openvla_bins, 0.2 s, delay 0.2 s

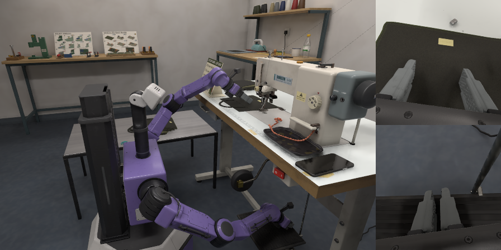R 542 526 1246, 69 50 53, 40 34 -85, 13. L 310 -141 1250, 78 48 40, 24 37 -90, 70. Base. Camera 1127, -1 -93 -38

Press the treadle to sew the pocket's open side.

128 135 130 128 128 128 35 128 128 128 128 128 128 190 128 128 128
